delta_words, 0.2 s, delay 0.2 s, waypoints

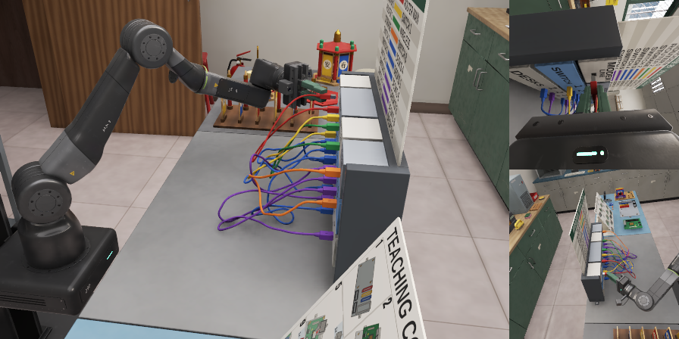R 165 388 1092, 59 0 -81, 0 -100 0, 11. Base. Camera 591, 0 48 88, 100 0 0

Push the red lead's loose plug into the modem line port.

R right 6 up 2 near 3 tipaway 0 close 11 B500500500
